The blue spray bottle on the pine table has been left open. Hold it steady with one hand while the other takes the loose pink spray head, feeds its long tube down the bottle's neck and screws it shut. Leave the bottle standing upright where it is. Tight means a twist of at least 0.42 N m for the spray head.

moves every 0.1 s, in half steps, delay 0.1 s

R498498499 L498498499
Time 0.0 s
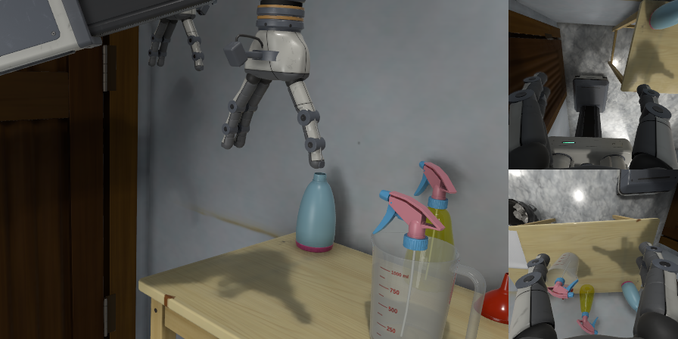C512 R507528423500600500429500571126t500425646i512574647m488574647e484476421 L458506545500600500571500430126t500575645i512426647m488426647e438455533

R498502499 L498502499
R498514499e500518500 L498514499e500518500
R497530501e500534500 L498530499e500534500
R497546501e500548500 L497546501e498548499
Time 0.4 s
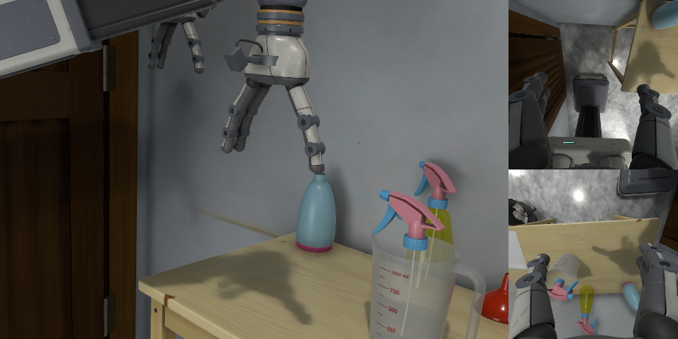C512 R507532423500600500429500571126t500425646i512574647m488574647e484479421 L458509545500600500571500430126t500575645i512426647m488426647e438459533

R498552499e498554499 L497554501e498556499
R498556499e498558499 L496558500e498558499
R498552499e498554499 L496552498e498554499
R497548501e500550500 L498546499e500548500
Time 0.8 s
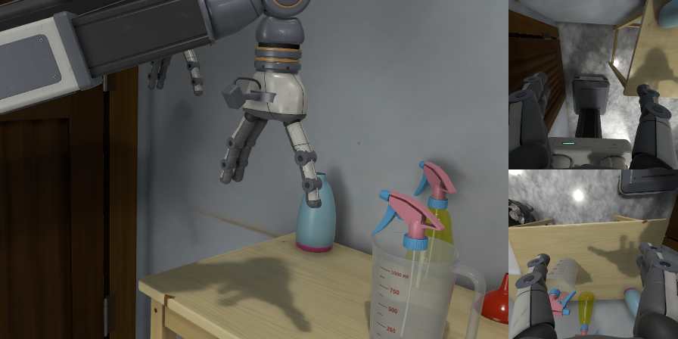C512 R507543423500600500429500571126t500425646i512574647m488574647e484491421 L458521545500600500571500430126t500575645i512426647m488426647e437470533

R498538499e498542499 L498538499e500540500
R498530499e500534500 L498530499e500534500
R498518499 L498518499
L498504499
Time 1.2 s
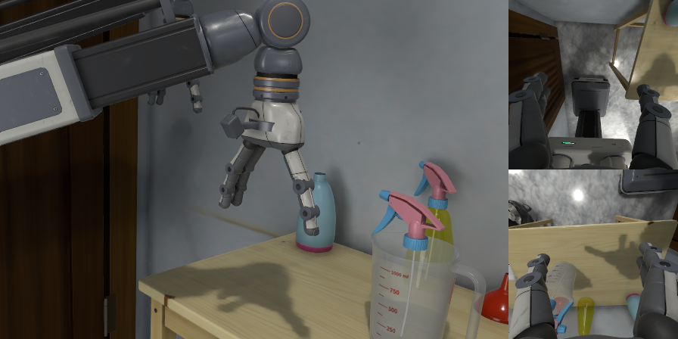C512 R507550423500600500429500571126t500425646i512574647m488574647e484498421 L458528545500600500571500430126t500575645i512426647m488426647e438477533

hold
hold
hold
hold
R504490505497508496500t500508500i500492500m500492500 L512510490504504493500t500492500i500509500m500509500
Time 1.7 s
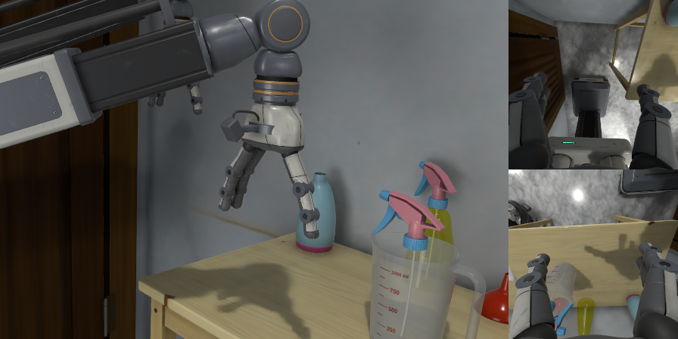C512 R507550423500600500429500571126t500425646i512574647m488574647e484498421 L458528545500600500571500430126t500575645i512426647m488426647e438477533

R512484511495518493500t500512500i500488500m500488500 L526524480507510486500t500491502i500503501m500503501
R518478518492526489500t500511500i500489500m500489500 L541538467512516477500t500488504i500509503m500509503
R523476521491530486500t500509499i500490499m500490499 L550544465515518472500t500498499i500504499m500504499
R527474523492534485500t500507500i500489500m500489500 L553548462515518470500i500502499m500502499
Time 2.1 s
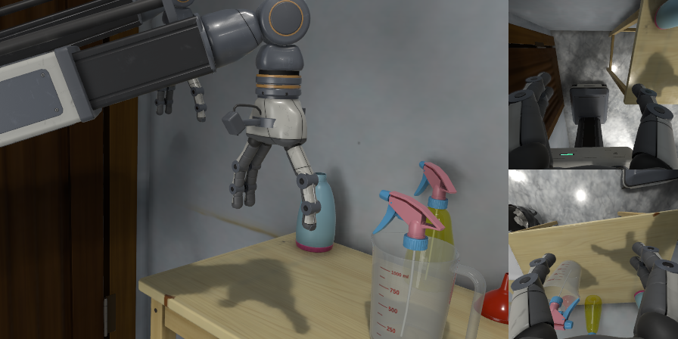C512 R511547426505600495439507579108t500437646i512562647m488562647e484495426 L465534540512599506565497424115t500565648i512433648m488433648e436484524

R528476521493534483500t500506500i500489500m500489500 L554548465516518468500i500500498m500500498
R526478520493534483500t500506500i500488500m500488500 L552548464516518468500t500499499i500502499m500502499
R526480520495534484500t500507500i500489500m500489500 L549548466517516466500t500497500i500501500m500501500
R526482520496534482500t500507500i500489500m500489500 L548546468519516467500t500488502i500509502m500509502
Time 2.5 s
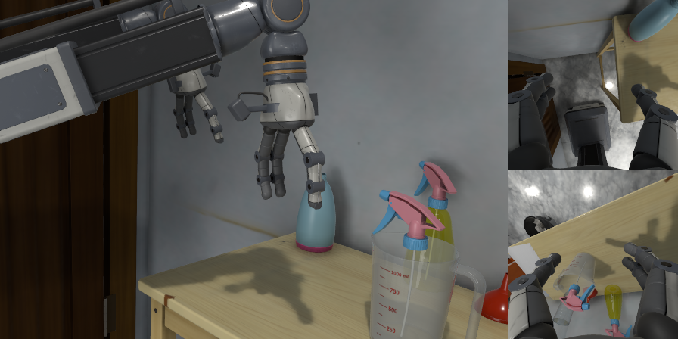C512 R516544429513598489459516590089t500444646i512550647m488550647e485493432 L475543534531594513556493417114t500566646i512435647m488435647e434494516

R526482520496534482500t500508500i500495500m500495500 L547544470519516467500t500498500i500502500m500502500
R526484520496532482500t500508500i500495500m500495500 L546542472516514468500t500495501i500505501m500505501
R528484519497532480500t500509500 L544542475517514466500t500504499i500498499m500498499
R527486518498532479500t500500499i500497500m500497500 L541542476517512466500t500497500i500503500m500503500
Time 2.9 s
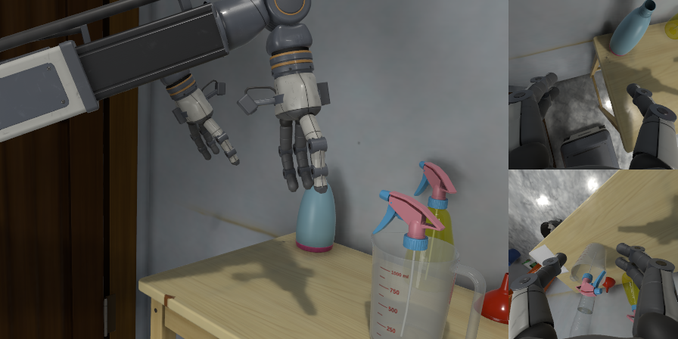C512 R523540434522595480487523596069t500454646i512540647m488540647e487491441 L487554528555581520543493410102t500560647i512440648m488440648e430512506

R528488516499532479500t500509499i500490499m500490499 L540540478517512466500t500503499i500498499m500498499
R528490516499532479500t500501500i500499500m500499500 L540538480517512466500i500498499m500498499
R528490516500532478500t500511499i500494499m500494499 L539538482518510464500
R526490515501530476500t500500501i500505500m500505500 L536538482518510464500
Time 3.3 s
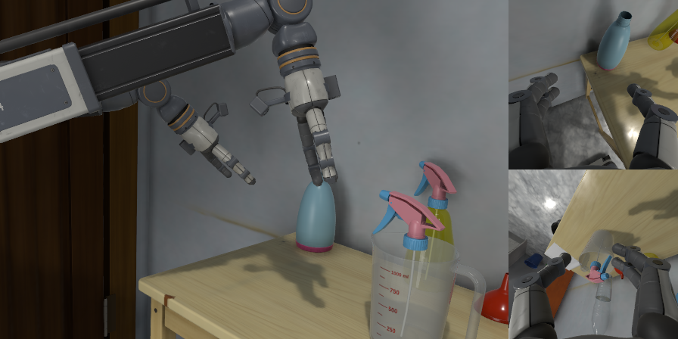C512 R529538437531591473513524596058t500459645i512535647m488535647e488492447 L497562523574563524534496406105t500562646i512439647m488439647e427528500

R528492516501530476500t500499500i500504500m500504500 L535536484518508464500t500501500
R528494515501530476500t500497500 L533534488516506463500
R528496515501528476500 L532532490515504463500
R528496515504528475500 L529530492513502462500
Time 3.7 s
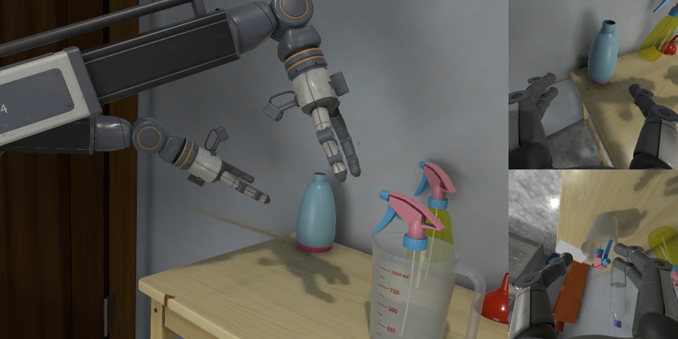C512 R535537440538586467534520592061t500460646i512538646m488538646e490493452 L504569521587542526529500404108t500563646i512438646m488438646e426542498

R528498515504528475500 L528530494510502463500
R528500515505528473500 L527530496510502463500
R527502514505526473500 L526528498510502463500
R524500510503522477500 L523524498508502471500
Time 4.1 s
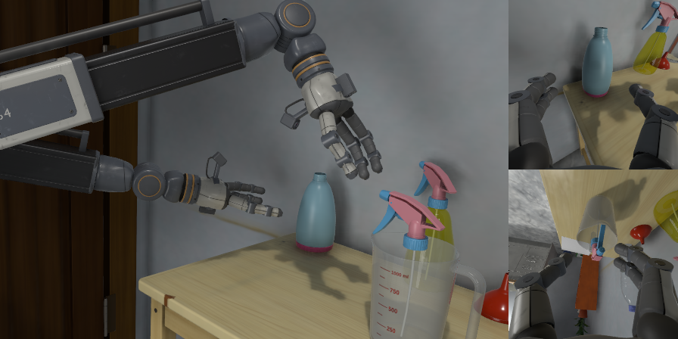C512 R542537443547579460557508582061t500460645i512539646m488539646e492497459 L511576520595513527527500404108t500563646i512438646m488438646e429565496

R519500507502516483500 L520520501506502480500
R509498505503508490500 L511510501503500490500
L503504499500500496500
R496496498 L498496499
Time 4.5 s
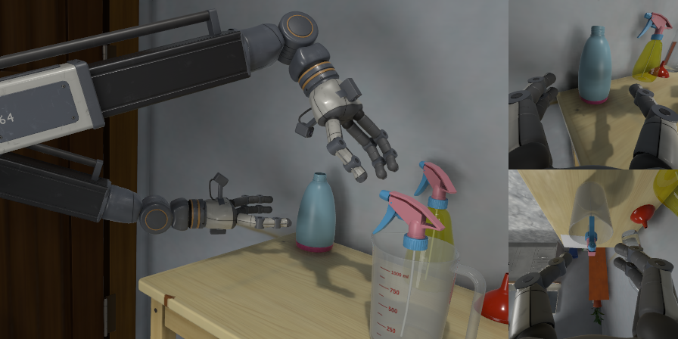C512 R546538444550575457565500576061t500460645i512539646m488539646e493499461 L515580520596500526526500404108t500563646i512438646m488438646e432572497

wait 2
L498496499
hold
L498494499
R496494500 L498492499
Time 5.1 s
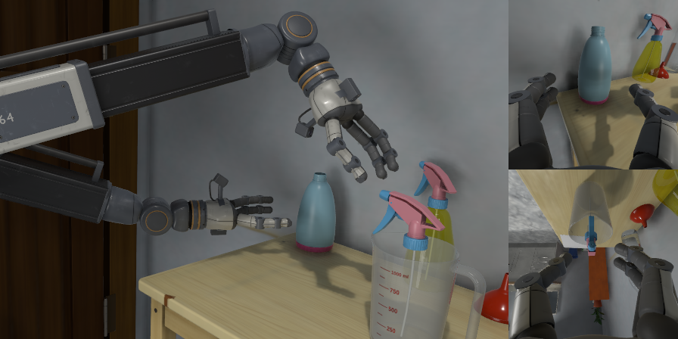C512 R546538444551575457565500576061t500460645i512539646m488539646e493499461 L515580520597500526526500403108t500563646i512438646m488438646e432572497

hold
hold
hold
R506510488t500501500i500499500m500499500 L511494501t500497500i500502500m500502500
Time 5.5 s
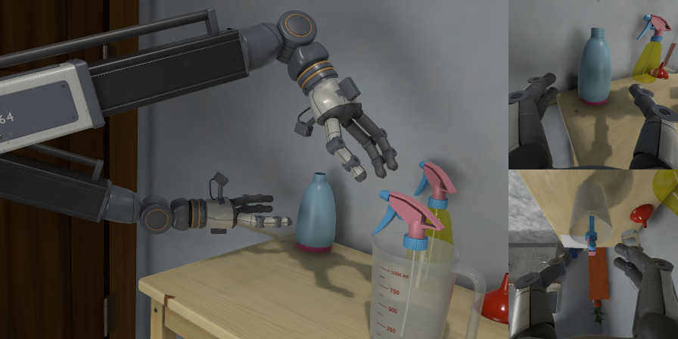C512 R546537444551575457565500576061t500460645i512539646m488539646e493499461 L515579520597500526526500403108t500563646i512438646m488438646e432572497

R515526476498502499500t500508500i500494500m500494500 L526492507t500491501i500507501m500507501
R525542468t500503500i500497500m500497500 L544490511t500496501i500503501m500503501
R532550465500504500500t500507499i500494499m500494499 L552490513t500490501i500508501m500508501
R536556460t500516497i500487498m500487498 L556492513t500502500i500501500m500501500
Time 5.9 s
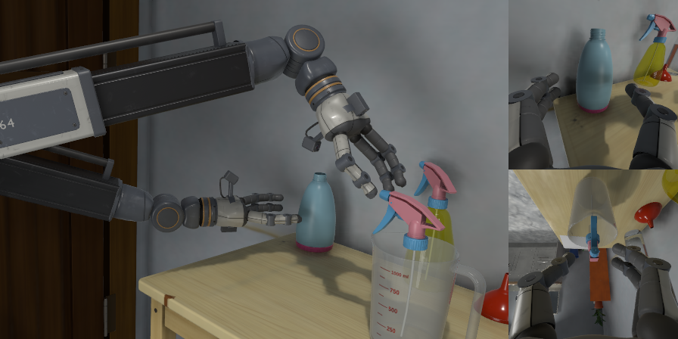C512 R551545439550574455566501575053t500465645i512535646m488535646e497506457 L523578522597500526526500403096t500557647i512443647m488443647e440571499

R535554462t500500501i500499500m500499500 L556496513t500496500i500505500m500505500
R530546468t500496501 L546496512t500505499i500497499m500497499
R521534477 L533496510t500503499
R513522484t500496500 L521494506
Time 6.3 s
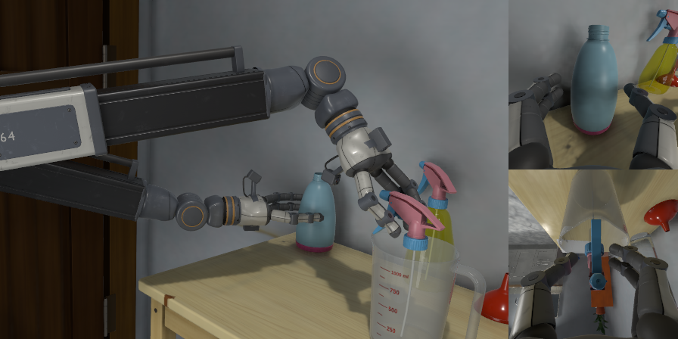C512 R557555432549575455567501575047t500467645i512532646m488532646e502513453 L532578524597500526526500403094t500557646i512445647m488445647e448571501

R508514488 L515496506
R505506496 L508496502
R501498498 Li500499500m500499500
hold
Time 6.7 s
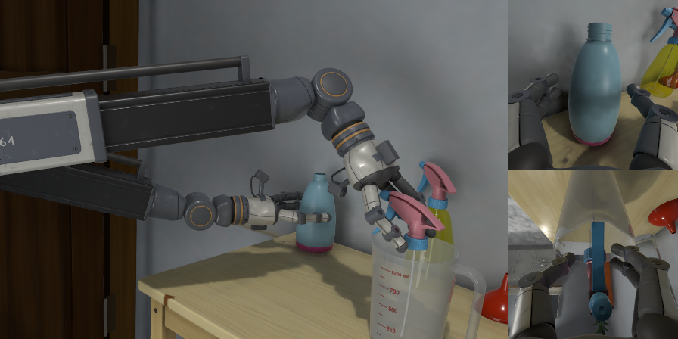C512 R559558431550574455566501575051t500465645i512533646m488533646e505517451 L535577525597500526526500403099t500559646i512442646m488442646e452571502

hold
R499496497t500504500i500496500m500496500 Lt500495500i500505500m500505500
R502494496t500505500 L500498500
Ri500495500m500495500 L502496501i500505500m500505500
Rt500505500i500495500m500495500 L502496501t500498500i500505500m500505500
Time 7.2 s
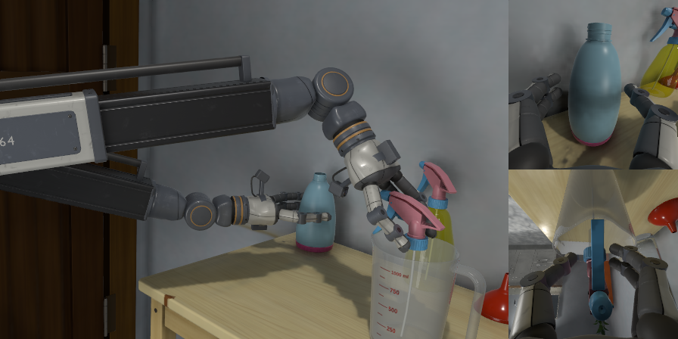C512 R559558430550574455566500575044t500469645i512530646m488530646e505516450 L536577525597500526526500403091t500554646i512447646m488447646e453571502

Rt500505500i500495500m500495500 Li500505500m500505500
Rt500505500i500496500m500496500 Lt500498500i500505500m500505500
Rt500505500i500496500m500496500 Lt500497500i500505500m500505500
Rt500505500i500496500m500496500 Lt500496500i500505500m500505500
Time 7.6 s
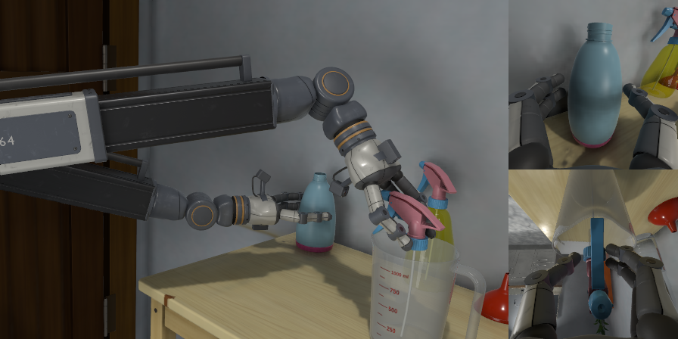C512 R559558430550574455566500575034t500474645i512525646m488525646e505516450 L536577525597500526526500403085t500553646i512451646m488451646e453571502

Rt500505500i500496500m500496500 Lt500496500i500505500m500505500
Rt500505500i500496500m500496500 Lt500496500i500505500m500505500
Rt500501500i500501500m500501500 Lt500496500i500505500m500505500
Rt500510496i500493498m500493498 Lt500496500i500505500m500505500
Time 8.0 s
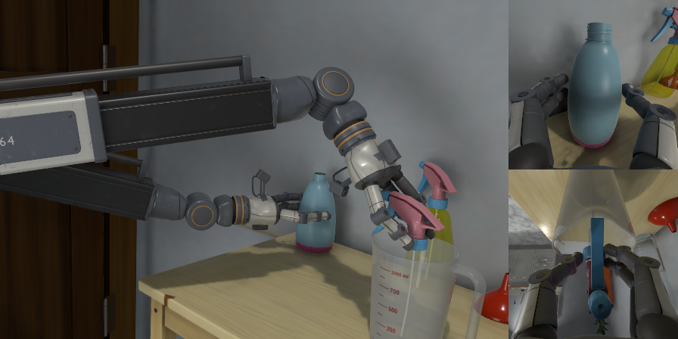C512 R559558430550574455566500575028t500478646i512523647m488523647e505516450 L536577525597500526526500403074t500548646i512458646m488457646e453571502

R498486499t500520492i500485495m500485495 Lt500501500i500505500m500501500
R498474499500498500500t500527487i500478492m500478492 Li500505500
R496456498502492501500t500524489 Li500505500
R496442495504484502500t500524488i500477491 Li500505500
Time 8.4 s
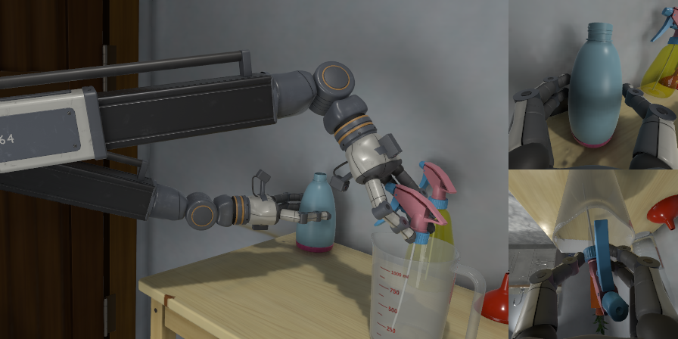C512 R559555430550575456566501575023t500481644i512522646m488520646e505514450 L536577525597500526526500403073t500549646i512462646m488458646e453571502

R496430494506476505500t500524489 Lt500492500i500503500m500504500
R496424494507468508500 Lt500480498i500511498m500513499
R497420496508464511500i500476491 Lt500469495i500519496m500521497
R499420497506464510500 Lt500469494i500523495m500523496
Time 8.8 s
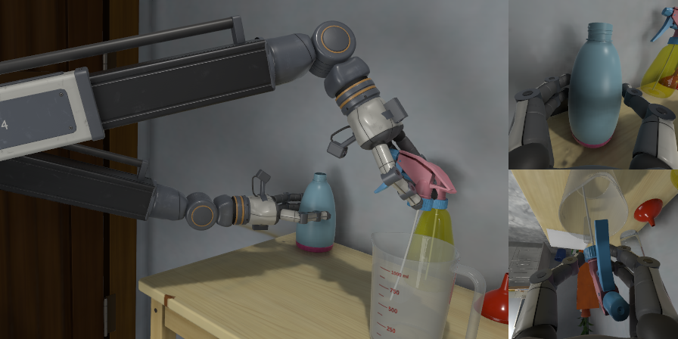C512 R559539429554579471548500588022t500482644i512522646m488520646e503498441 L536577525597500526526500403067t500546645i512463646m488460646e453571502

R501420503506464510500 L496496498t500469494i500525495m500525496
R501418507506464510500 L495496497t500470494i500525494m500525495
R498422517504464509500 L494496495
R493432528502464505500 L494496495t500470494m500523495
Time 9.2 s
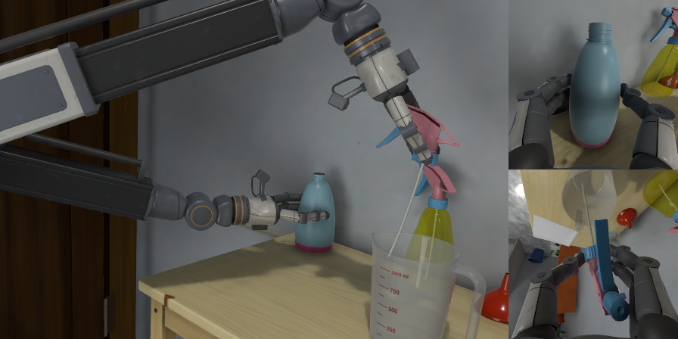C512 R560524431553584488524499597022t500482644i512522646m488520646e504482435 L535577524597500526526500403063t500544645i512466646m488462646e452571502

R487444543501462503500 L493496496
R484452557499462502500 L495496497
R479460572500462500500
R474468586500464500500
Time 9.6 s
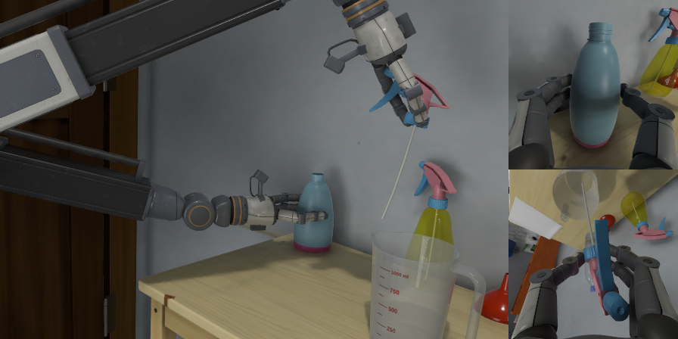C512 R557514443553585502497499600022t500482644i512522646m488520646e503474437 L535577524597500526526500403063t500544645i512466646m488463646e452571501

R472476594500464500500
R471480600500466500500
R471488600502468501500
R471490600503472499500
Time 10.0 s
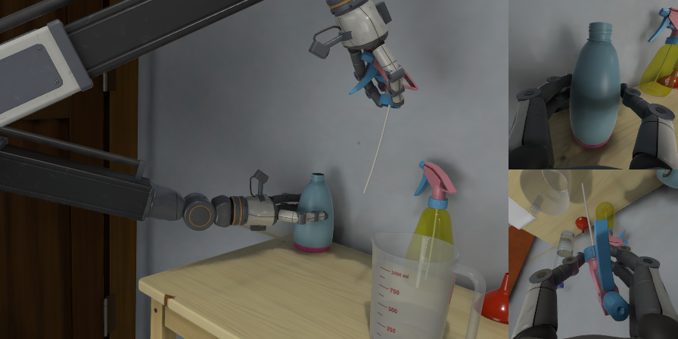C512 R552511463551585515473499596022t500482644i512522646m488520646e500471448 L535577524597500526526500403063t500544645i512466646m488463646e452571501

R470494602501472498500
R470496602500472500500
R470500602500474500500
R471502600502474501500
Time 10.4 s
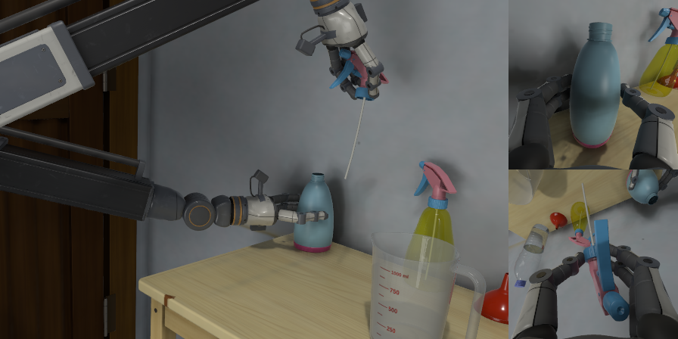C512 R546511484547585524455499589022t500482644i512522646m488520646e497470461 L535577524597500526526500403063t500544645i512466646m488463646e452571501

R469502601504472497500
R465504599503474495500
R461508599503482495500
R462510597505492496500
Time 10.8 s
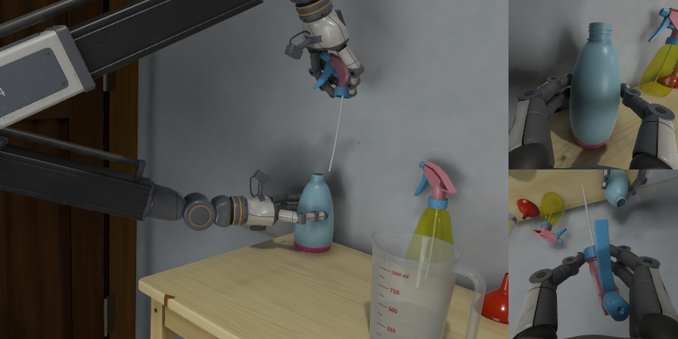C512 R540512505544583533441499581022t500482644i512522646m488520646e493473475 L535577524597500526526500403063t500544645i512466646m488463646e452571501

R467512582505498496500
R474512563505500496500t500523490
R482510545
R486508531
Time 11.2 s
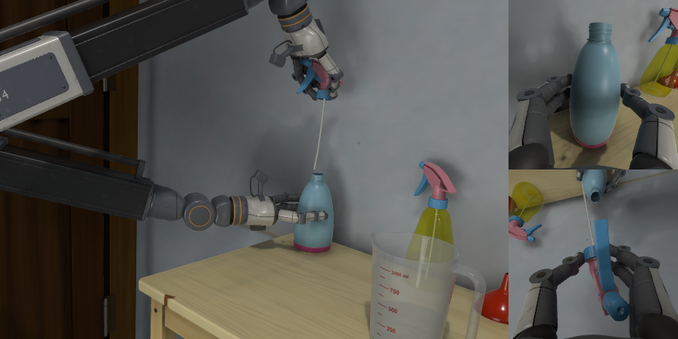C512 R535515520546581536440499580022t500481644i512522646m488520646e488476485 L535577524597500526526500403063t500544645i512466646m488463646e452571501

R492504516
R495500504501500498500
R498498499
hold
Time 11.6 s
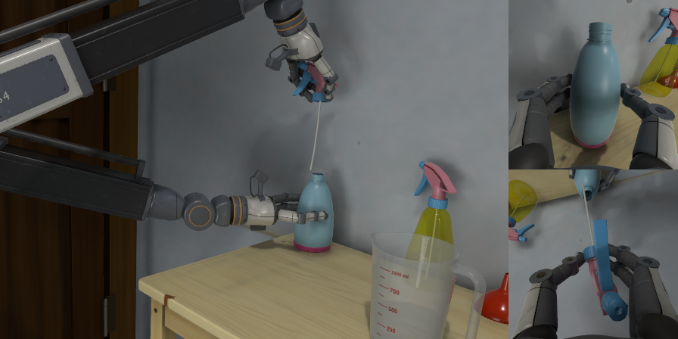C512 R534516522546581536440499580022t500481644i512522646m488519646e487477487 L535577524597500526526500403063t500544645i512466646m488463646e452571501

R498496499502500501500
R502496496508500497500
R506498492516500495500
R507500490522502493500
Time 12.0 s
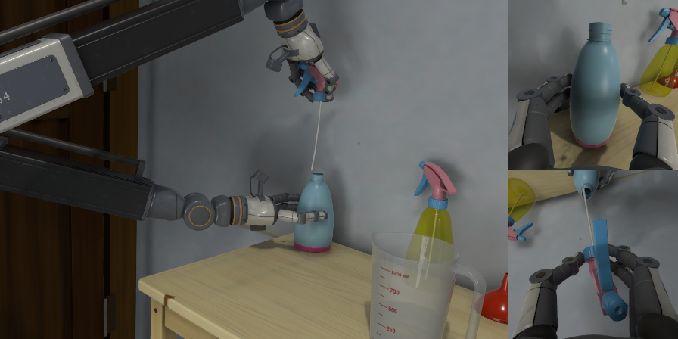C512 R535516522547579539440497580022t500481644i512522646m488519646e487478486 L535577524597500526526500403063t500544645i512466646m488463646e452571501

R506500492522502493500
R504500493519502494500
R502500496513500496500
R499504497
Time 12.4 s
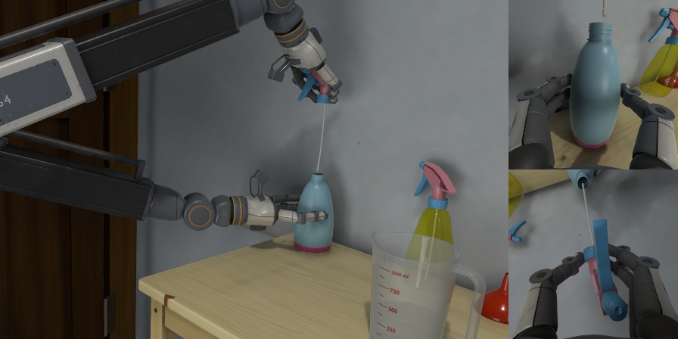C512 R537517521551570549441487579022t500481644i512522646m488519646e486484478 L535577524597500526526500403063t500544645i512466646m488463646e452571501

R498510499
R496522498
R495536497500498500500
R495550497500488500500
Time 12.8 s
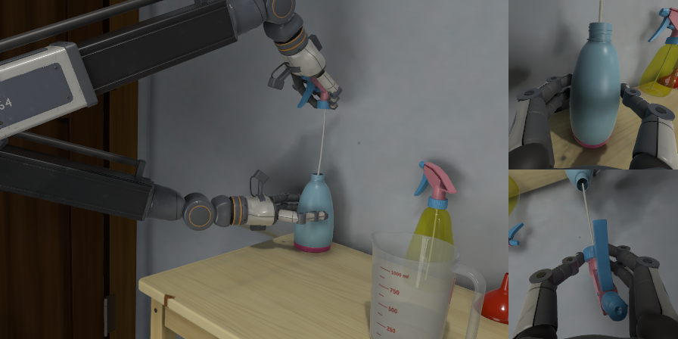C512 R536522521551570550440487579022t500481644i512522646m488519646e485488478 L535577524597500526526500403063t500544645i512466646m488463646e452571501

R496558495500478500500
R497558496500468500500
R497550496500464500500
R498544495500462500500
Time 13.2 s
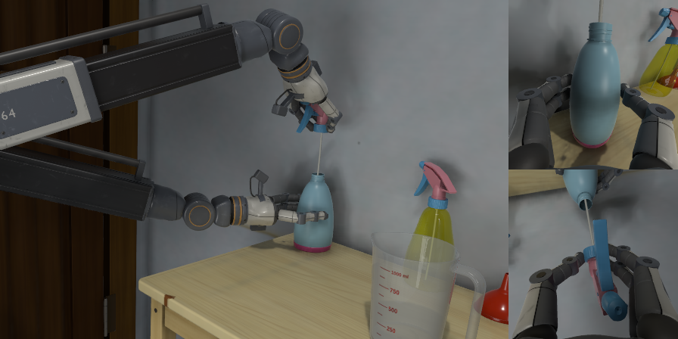C512 R536534520540570559425487565022t500481644i512522646m488519646e491499473 L535577524597500526526500403063t500544645i512466646m488463646e452571501

R498544495500462500500
R500550496500462500500
R501556498500466500500
R499552497500478500500
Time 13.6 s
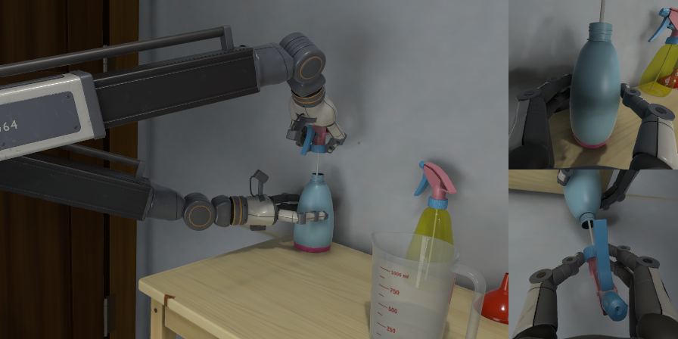C512 R536544520525570567412487546022t500481644i512522646m488519646e497505469 L535577524597500526526500403063t500544645i512466646m488463646e452571501

R496540498
R496528500500498500500
R497518501
hold
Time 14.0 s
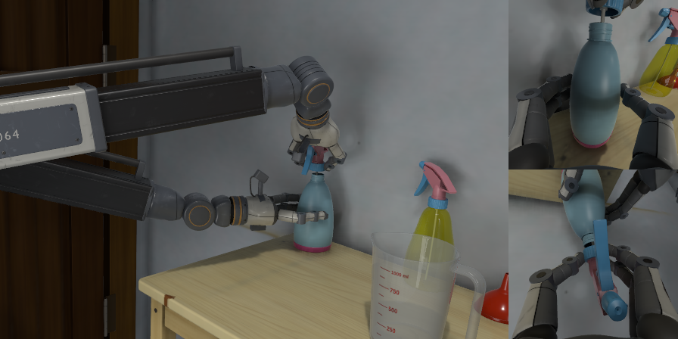C512 R536552520520570568409487540022t500481644i512522646m488519646e501514468 L535577524597500526526500403063t500544645i512466646m488463646e452571501

R498500499t500523490i500476490
hold
hold
R502498501
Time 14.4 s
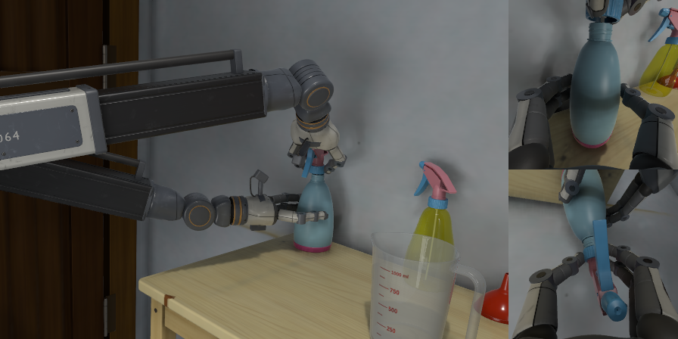C512 R536553520520570568409487540022t500481645i512522646m488519646e501514468 L535577524597500526526500403063t500544645i512466646m488463646e452571501

R504498502
R504500502
R500500500
R498502499
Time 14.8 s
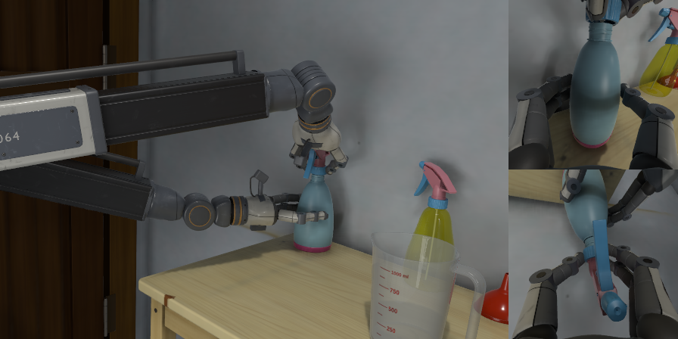C512 R537554520520570568409487540022t500481645i512522646m488519646e502515468 L535577524597500526526500403063t500544645i512466646m488463646e452571501

R497504501
R497504501
R497504501
hold
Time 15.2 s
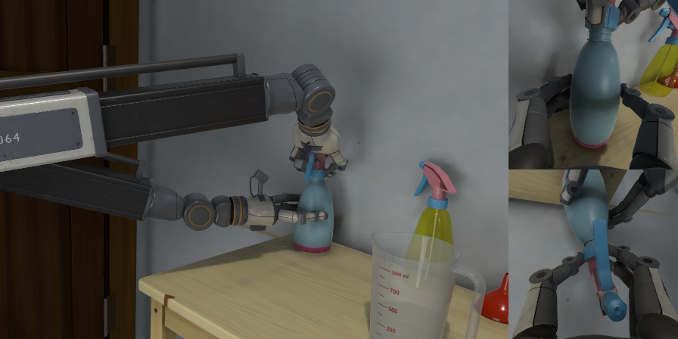C512 R537555520520570568409487540022t500481645i512522646m488519646e502516468 L535577524597500526526500403063t500544645i512466646m488463646e452571501

R498498499
hold
hold
R498498499t500521492i500477491m500483494
R498500499t500519492i500479491m500484494
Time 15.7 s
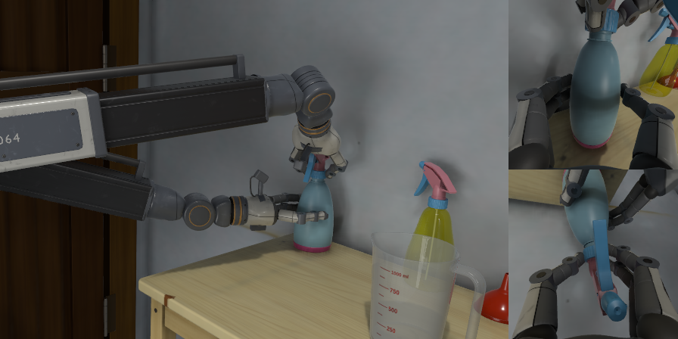C512 R537555520520570568409487540022t500481645i512522646m488519646e502516468 L535577524597500526526500403063t500544645i512466646m488463646e452571501

R498502499t500518493i500480492m500485495
Rm500486495
R496500498500510500500t500517493i500481492m500487495
R496500500500520500500t500517494i500482493
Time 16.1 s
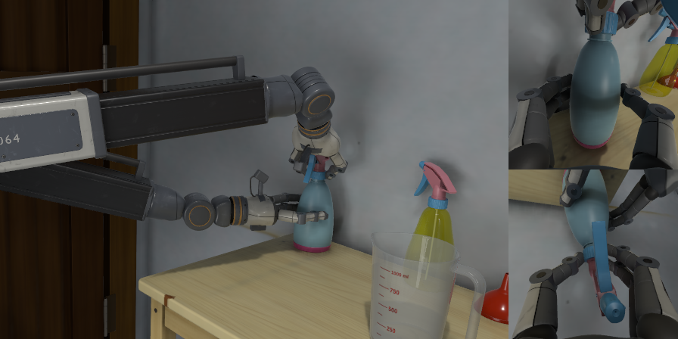C512 R537556520522570568410487542023t500480645i512521646m488519646e501517468 L535577524597500526526500403063t500544645i512466646m488463646e452571501

R494500499500530500500m500487496
R495500502498536499500
R495500502498540499500m500488496
R495500502500540500500t500517494
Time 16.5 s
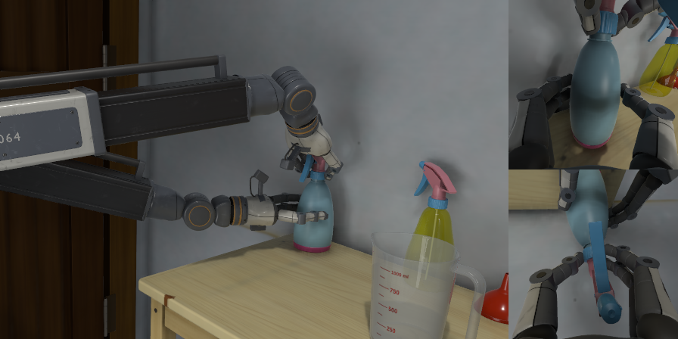C512 R536556520537570561422488562023t500480645i512521646m488519646e492517472 L535577524597500526526500403063t500544645i512466646m488463646e452571501

R496498500500538500500
R495500502500536500500
R495498502500530500500
R496498500500524500500
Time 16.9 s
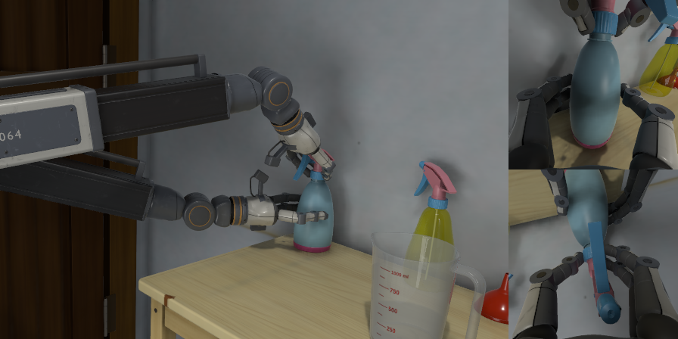C512 R536556520550570550439487578023t500480645i512521646m488519646e484517477 L535577524597500526526500403063t500544645i512466646m488463646e452571501

R498498499500514500500
hold
hold
R496496498t500513495i500487495m500491497
